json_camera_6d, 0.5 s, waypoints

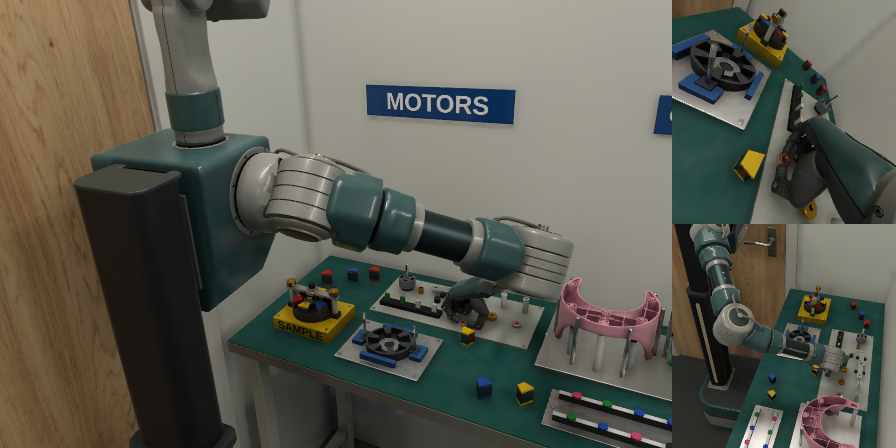R 288 229 1255, 5 90 42, -76 -24 61, 7, tips 18 30 107, 18 61 108, 7 44 70, -10 40 62, -21 39 56. Base. Camera 737, -7 -91 -41
{"arm": {"position": [0.288, 0.229, 1.255], "rotation": [-0.653, 0.349, -0.673, -0.756, -0.244, 0.607], "gripper": 0.007, "thumb": [0.018, 0.030, 0.107], "index": [0.018, 0.061, 0.108], "middle": [0.007, 0.044, 0.070], "ring": [-0.010, 0.040, 0.062], "little": [-0.021, 0.039, 0.056]}, "base": [0.000, 0.000, 0.000]}

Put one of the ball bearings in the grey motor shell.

{"arm": {"position": [0.243, 0.169, 1.213], "rotation": [-0.730, 0.323, -0.603, -0.682, -0.281, 0.675], "gripper": 0.000, "thumb": [0.018, 0.035, 0.104], "index": [0.019, 0.056, 0.105], "middle": [0.007, 0.044, 0.065], "ring": [-0.010, 0.041, 0.057], "little": [-0.021, 0.040, 0.052]}, "base": [0.000, 0.000, 0.000]}
